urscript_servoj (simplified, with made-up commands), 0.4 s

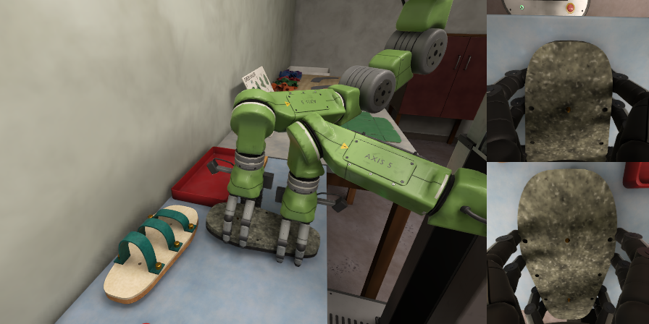R joints -46 -6 57 42 142 111 -80, 403 117 828, 6 0 -100, -1 -100 0, 111, tips 19 -63 148, 18 63 147, -18 65 147, -18 -65 147. L joints -22 -34 23 110 41 -120 -28, 289 118 795, 3 0 -100, 1 100 0, 77, tips 19 49 147, 18 -44 146, -18 -50 147, -18 52 147. Torso joints 759. Base. Camera 285 569 1224, 23 -85 -47, -96 -27 2
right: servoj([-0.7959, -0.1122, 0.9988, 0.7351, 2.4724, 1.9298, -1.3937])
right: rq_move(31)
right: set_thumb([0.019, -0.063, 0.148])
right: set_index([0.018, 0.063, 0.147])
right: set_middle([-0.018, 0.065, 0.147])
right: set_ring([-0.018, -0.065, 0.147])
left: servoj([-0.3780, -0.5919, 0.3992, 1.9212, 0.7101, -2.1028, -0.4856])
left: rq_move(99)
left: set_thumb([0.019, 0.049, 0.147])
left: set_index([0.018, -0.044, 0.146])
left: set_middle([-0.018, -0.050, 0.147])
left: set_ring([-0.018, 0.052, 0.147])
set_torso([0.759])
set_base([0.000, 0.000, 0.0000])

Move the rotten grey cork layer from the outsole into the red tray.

right: servoj([-0.7952, -0.1206, 1.0139, 0.7395, 2.4668, 1.9461, -1.4054])
right: rq_move(61)
right: set_thumb([0.018, -0.037, 0.149])
right: set_index([0.018, 0.021, 0.147])
right: set_middle([-0.018, 0.023, 0.148])
right: set_ring([-0.018, -0.020, 0.147])
left: servoj([-0.3806, -0.6122, 0.4176, 1.9419, 0.7243, -2.1280, -0.4669])
left: rq_move(86)
left: set_thumb([0.019, 0.052, 0.146])
left: set_index([0.018, -0.048, 0.146])
left: set_middle([-0.018, -0.053, 0.147])
left: set_ring([-0.018, 0.056, 0.147])
set_base([0.000, 0.000, -0.0001])
